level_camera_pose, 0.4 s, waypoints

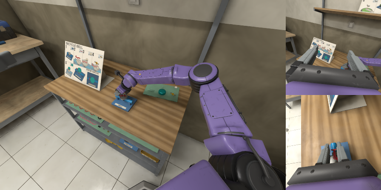R -168 529 541, -54 79 29, 47 0 88, 25. L -381 130 256, 7 7 99, 100 3 -7, 94. Base. Head -25 46. Camera 611, 0 72 70, 100 0 0
R458632385446579529547500588025 L405532314507507599600503493094 B500500500 E500500

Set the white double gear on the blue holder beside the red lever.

R460624386447579530549500587028
